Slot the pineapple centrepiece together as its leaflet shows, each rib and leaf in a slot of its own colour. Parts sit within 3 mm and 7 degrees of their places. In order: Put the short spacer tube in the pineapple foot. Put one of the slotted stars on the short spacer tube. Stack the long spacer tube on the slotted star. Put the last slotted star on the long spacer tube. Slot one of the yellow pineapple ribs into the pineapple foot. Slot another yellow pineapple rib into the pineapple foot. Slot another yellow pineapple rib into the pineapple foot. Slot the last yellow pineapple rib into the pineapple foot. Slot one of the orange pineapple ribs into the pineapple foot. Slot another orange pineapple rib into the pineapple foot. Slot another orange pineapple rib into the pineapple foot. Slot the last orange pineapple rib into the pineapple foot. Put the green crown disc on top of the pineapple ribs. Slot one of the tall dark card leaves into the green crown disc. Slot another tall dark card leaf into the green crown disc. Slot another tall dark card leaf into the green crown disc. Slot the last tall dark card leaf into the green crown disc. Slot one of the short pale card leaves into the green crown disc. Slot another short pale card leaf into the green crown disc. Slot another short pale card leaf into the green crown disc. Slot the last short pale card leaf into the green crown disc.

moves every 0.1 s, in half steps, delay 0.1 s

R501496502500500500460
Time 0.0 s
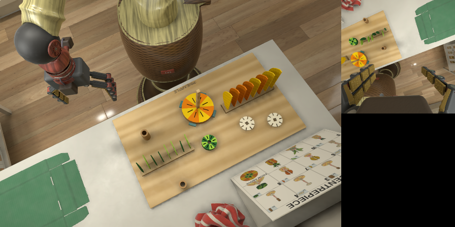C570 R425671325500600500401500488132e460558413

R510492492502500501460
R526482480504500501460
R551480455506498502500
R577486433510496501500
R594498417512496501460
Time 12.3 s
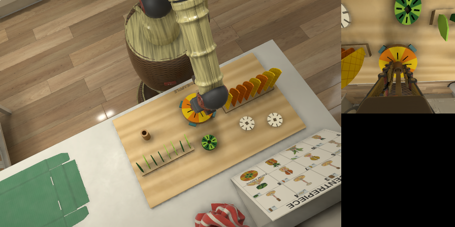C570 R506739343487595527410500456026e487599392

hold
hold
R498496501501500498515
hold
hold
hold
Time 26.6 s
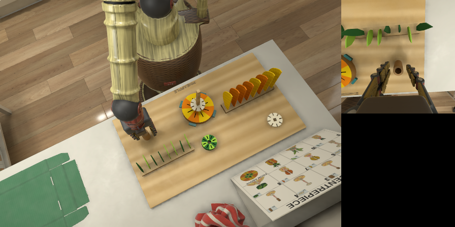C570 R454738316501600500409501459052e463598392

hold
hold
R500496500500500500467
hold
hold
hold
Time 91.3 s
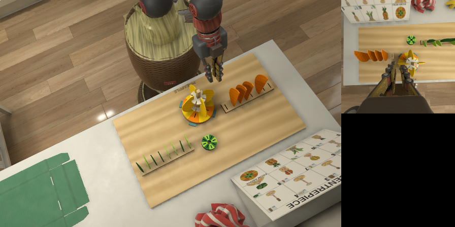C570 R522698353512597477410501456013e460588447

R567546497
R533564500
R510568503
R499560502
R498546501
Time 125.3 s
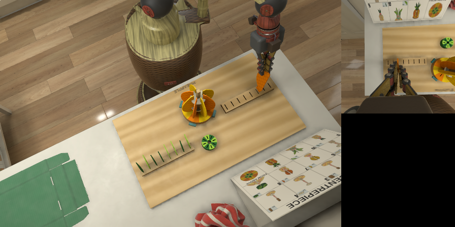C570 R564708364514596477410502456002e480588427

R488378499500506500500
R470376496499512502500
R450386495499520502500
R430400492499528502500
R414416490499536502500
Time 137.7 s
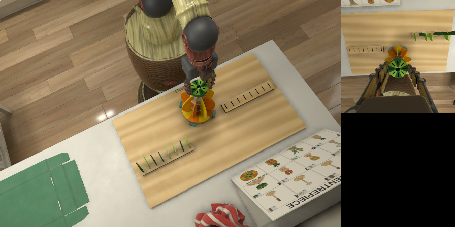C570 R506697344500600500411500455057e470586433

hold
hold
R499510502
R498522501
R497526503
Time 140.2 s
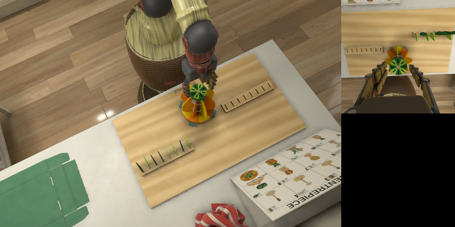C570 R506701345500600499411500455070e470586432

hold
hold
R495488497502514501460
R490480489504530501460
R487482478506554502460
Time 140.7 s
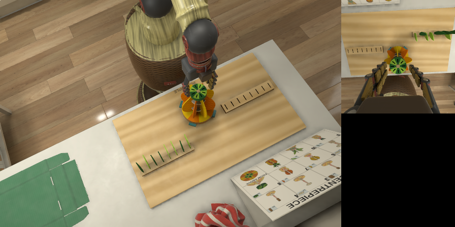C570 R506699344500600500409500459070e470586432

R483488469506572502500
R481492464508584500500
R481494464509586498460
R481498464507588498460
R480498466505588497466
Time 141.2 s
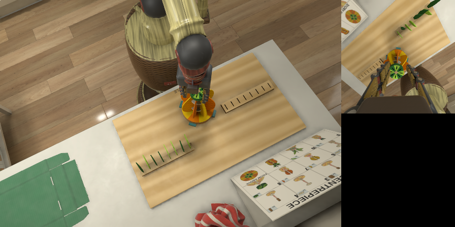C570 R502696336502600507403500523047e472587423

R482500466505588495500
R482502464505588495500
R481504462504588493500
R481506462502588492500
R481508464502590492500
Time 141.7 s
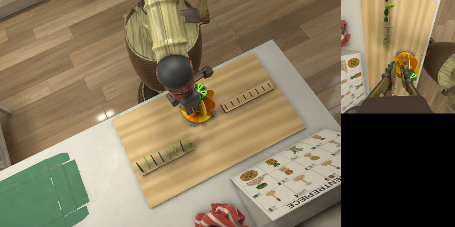C570 R498697325512599507450500587013e472588415

R481510464500590492500
R481512462498588493500
R481516462498588493500
R481520462496588493500
R481526462494588492500
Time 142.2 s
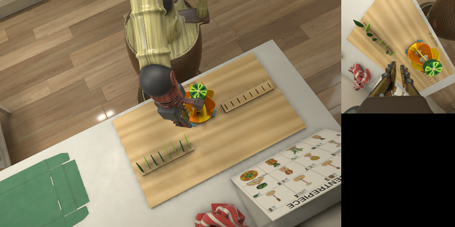C570 R493701315520598494530500595013e471588413

R481534464493586494500
R481542468493578496500
R488548476492560498500
R491552485494540498500
R495542495496518499500
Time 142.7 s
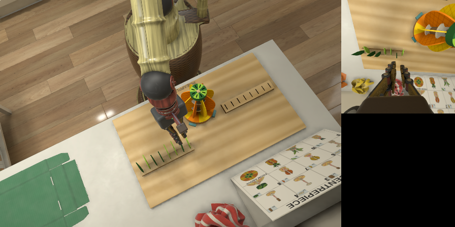C570 R489712305515596476586500552013e471590410

R498528501
R499512504
hold
R498498501500500500500
hold
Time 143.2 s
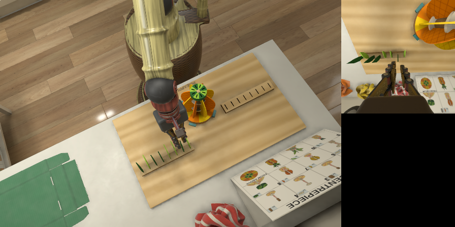C570 R489719304513596474590500545013e472591406

R498500501
R499518502
R499540504
R497556503500502500500
R498556501
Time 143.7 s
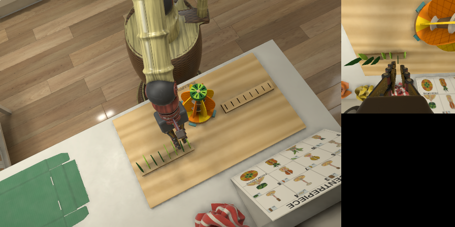C570 R489723304513596474590500544013e472592404

R498542501
R497526503
R497510503
hold
hold
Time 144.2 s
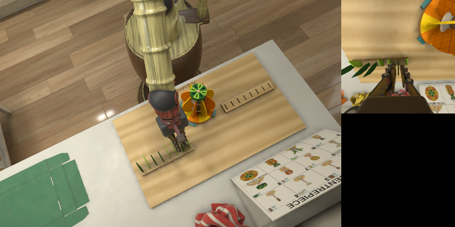C570 R489734304513596474590500544013e472596398

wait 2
R499498502500500500487
hold
R498496501
R498496501
hold
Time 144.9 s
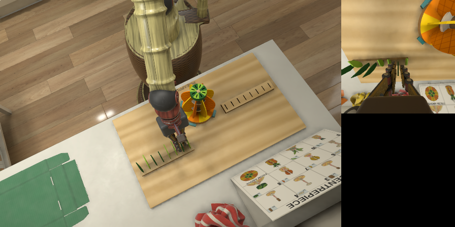C570 R489734304513596474590500544009e472596397

hold
hold
hold
hold
hold
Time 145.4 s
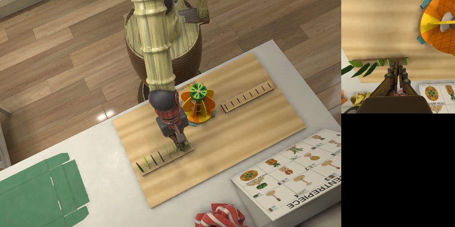C570 R489734304513596474590500544002e472596397

R498488501
R498470501
R498444501
R498416501
R499396502500496500500
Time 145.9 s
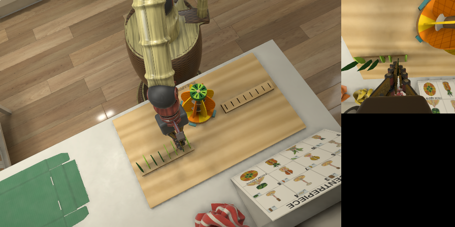C570 R489726304513596474590500544002e472594401

R501380502500488500500
R506382510502472501500
R511392520502452501500
R516410525502434501500
R519426530502420501500
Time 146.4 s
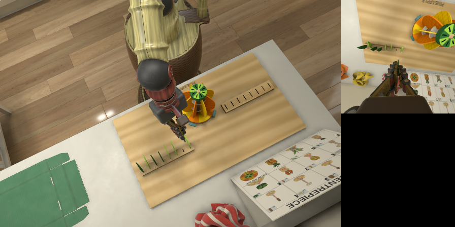C570 R491697307518596477576501565002e470588416

R519440530502412501500
R520450532504410499500
R520458534504410499500
R520466534502408501500
R519472536500408500500
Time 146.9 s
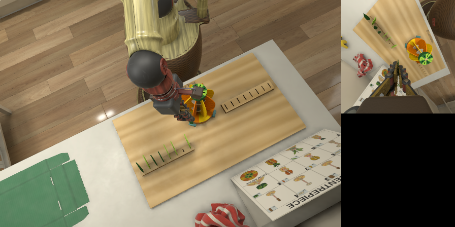C570 R496684315528596498506500600002e470587417

R519476536502410501500
R519478536502410501500
R520482534502408501500
R520486534502408501500
R520488534500410500500
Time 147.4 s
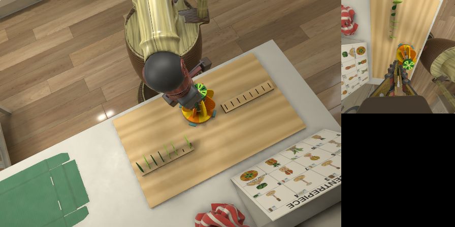C570 R501678324519596518430500572002e472587412

R518490536501412498500
R518492536501412498500
R517496531500412500500
R517498529500416500500
R516500527500426500500
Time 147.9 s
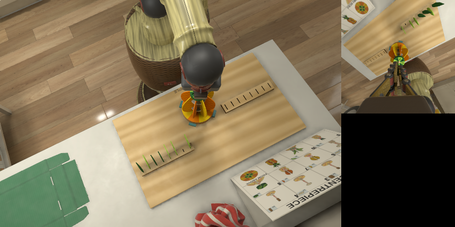C570 R507677333500597526400500498002e476587412

R510504523500438500500
R506508518500456500500
R503512511501476498500
R500510506501488498500
hold
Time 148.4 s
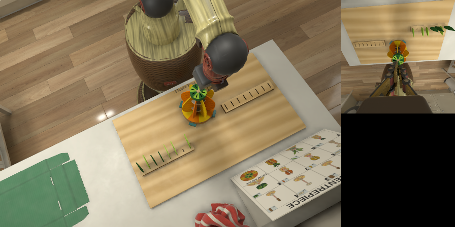C570 R509679337489597524410501457002e477587414

hold
hold
hold
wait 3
R497512503
R497528503
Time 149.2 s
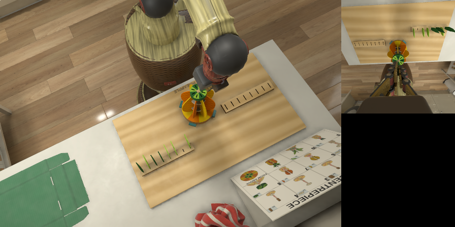C570 R509680337489597524410501456002e478587414

R498532501
R498524501
R497518503
R497514503
R498514501
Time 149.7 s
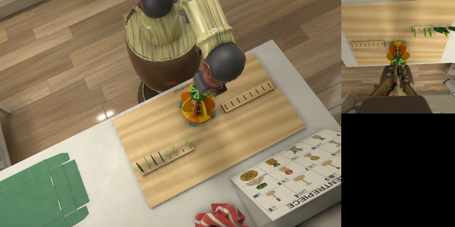C570 R509688337489596524410501456002e478588412

R498518501
R498516501
R498508501
hold
R497498503
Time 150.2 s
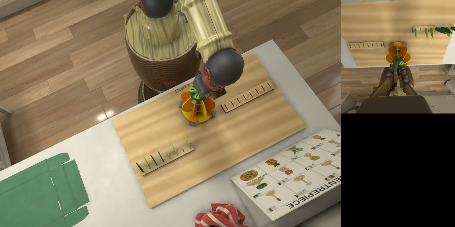C570 R509692337489596524410501456002e479589411

hold
hold
R499498502500500500510
R499498502500500500507
hold
hold
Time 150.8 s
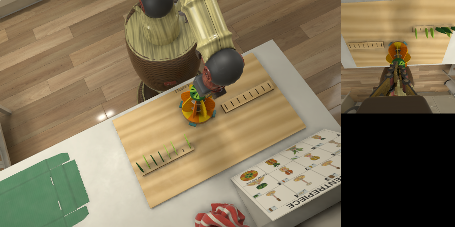C570 R509692337489597524410500456002e479589411

hold
hold
hold
hold
R498472501
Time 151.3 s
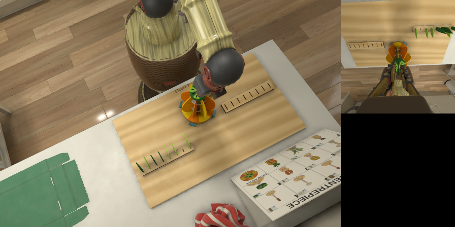C570 R510692337489597524410501456013e479589411

R498448501
R498422501
R496410501
R486420490496500499500
R473446476493500496500
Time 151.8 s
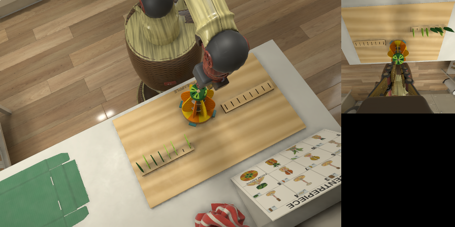C570 R509675337489597523410500456013e477587415

R449474451484500492500
R428492429476500490500
R416510420470500488500
R414522418469500486500
R418536419469500486500
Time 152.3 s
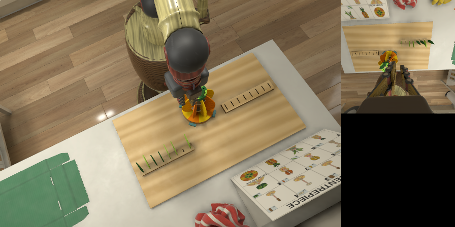C570 R494672320499600505410501456013e473586418

R421548421470500488500
R426566429471500490500
R432578435473500491500
R444594446475500491500
R453608459477500492500
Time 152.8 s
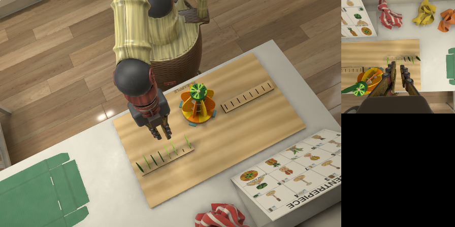C570 R475689300511598481410501456013e469588413

R467618475
R481620487
R493614496
R498604501
R501582504
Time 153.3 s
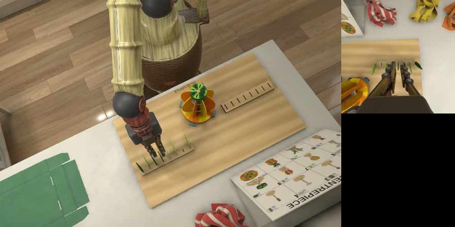C570 R469720294514596475411501455013e466594400

R500562506
R500544506
R499530504498500499500
R499514502
hold
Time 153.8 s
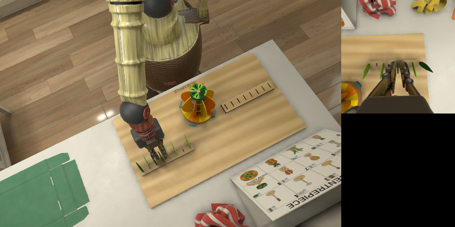C570 R469734294514595474411501455013e466599392

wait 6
R499498502
hold
hold
hold
R499496502500500500487
hold
hold
hold
hold
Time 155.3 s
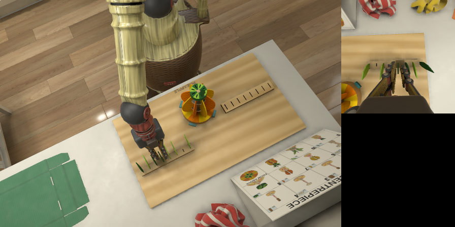C570 R469734294514595474410500455012e466599392

hold
hold
hold
hold
hold
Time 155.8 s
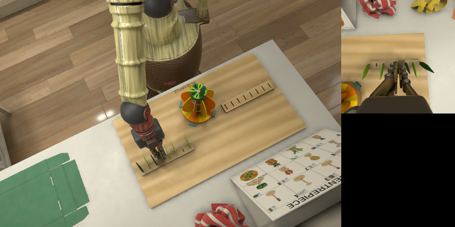C570 R469734294514595474410500455002e466599392

R499488502
R499470502
R499440502
R499410502
R501388502500502500500
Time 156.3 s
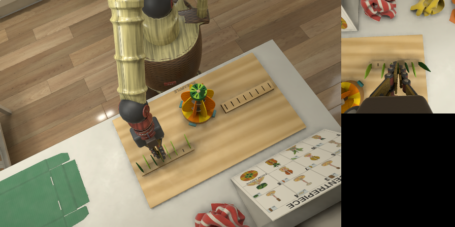C570 R469728294514595473410500456002e466597395

R505374505500504500500
R511370513502510501500
R519372523502520501500
R528380534502530501500
R537390547502538501500
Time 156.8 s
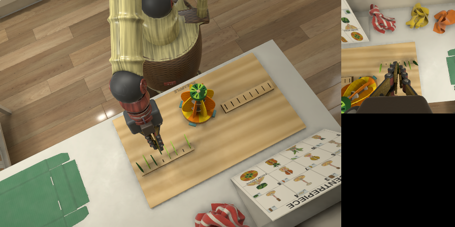C570 R472696297511595472407500463002e468589413

R547404556502546499500
R554416564502554499500
R556430569502558499500
R560440571502562499500
R561452576502564499500
